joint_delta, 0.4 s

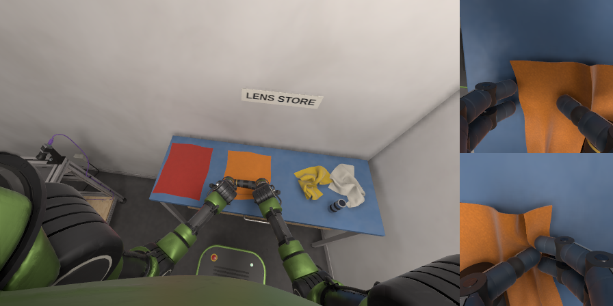R joints -26 -7 84 -24 -42 -141, 438 -78 856, 0 1 -100, -100 -1 0, 0, tips 0 -5 143, 12 7 145, -12 7 145. L joints -28 -9 86 -25 -45 -138, 416 75 858, -2 0 -100, 100 1 -2, 39, tips 0 29 146, 12 -28 147, -12 -28 147. Torso joints 828. Base. Camera 99 11 1818, 51 9 -86, 17 -99 0

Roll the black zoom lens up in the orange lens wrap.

R500501498500501500500t500512494i500491496m500490496 L502504491500505501491t500493499i500505499m500505499 B500500500
